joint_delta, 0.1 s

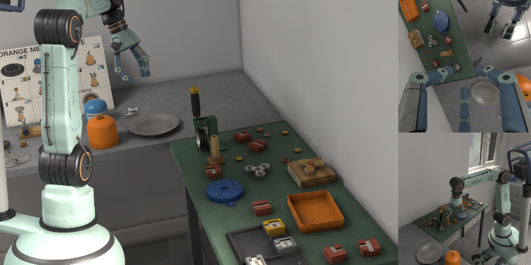R joints -12 -6 94 -24 89 -62, 363 -21 308, -5 -38 -92, 23 90 -38, 49, tips 0 -34 146, 28 16 147, -28 16 147. Torso joints 148. Base. Camera -1299 -1098 1050, 79 42 -44, 43 -90 -9

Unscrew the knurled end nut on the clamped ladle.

R546526466538496599503t500499500i502501500m498501500 B500500500
